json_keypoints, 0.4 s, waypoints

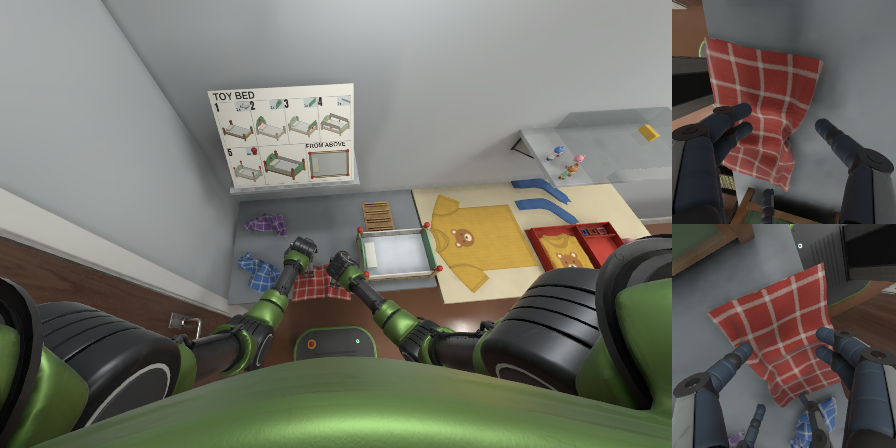R 385 -28 66, -12 12 -99, -94 32 15, 70, tips 0 -44 145, 12 43 146, -12 43 147. L 439 91 56, -21 0 -98, 98 0 -21, 70, tips 0 44 146, 12 -43 147, -12 -43 147. Base. Camera 97 -4 1063, 47 -3 -88, -6 -100 0
{"right": {"points": [398.9, -42.7, 184.6, 426.9, -42.1, 59.6, 343.1, -13.6, 73.1], "thumb": [0.0, -44.0, 145.3], "index": [11.5, 42.6, 146.4], "middle": [-11.5, 42.8, 146.6]}, "left": {"points": [464.2, 91.0, 173.0, 483.0, 91.1, 46.3, 395.4, 90.8, 65.0], "thumb": [0.0, 43.8, 145.6], "index": [11.5, -43.1, 146.6], "middle": [-11.5, -42.8, 146.6]}, "base": [0.0, 0.0, 0.000]}

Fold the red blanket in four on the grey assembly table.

{"right": {"points": [449.5, -30.2, 168.3, 473.0, -30.6, 42.3, 384.5, -30.6, 57.9], "thumb": [0.0, -44.3, 145.1], "index": [11.5, 43.0, 146.4], "middle": [-11.5, 43.2, 146.6]}, "left": {"points": [454.3, 120.0, 167.9, 478.0, 120.2, 41.9, 389.1, 119.9, 57.5], "thumb": [0.0, 44.0, 145.6], "index": [11.5, -43.1, 146.7], "middle": [-11.5, -42.9, 146.5]}, "base": [0.0, -0.1, 0.000]}
